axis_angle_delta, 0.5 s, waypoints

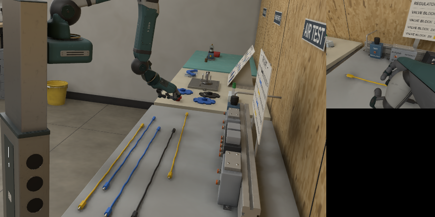R 542 -61 116, 43 38 -82, 65 -76 -1, 13, tips 17 27 107, 17 67 107, 6 44 75. Base. Camera -503 -1451 582, 57 77 -28, 82 -57 9

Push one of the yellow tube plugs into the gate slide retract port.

position: -7.1 5.9 -7.5; rotation: 0.05 -0.09 0.99 5.7; thumb: 0.0 0.0 0.0; index: -0.1 0.0 0.1; middle: 0.0 0.0 0.0
base: 0.0 0.0 0.0
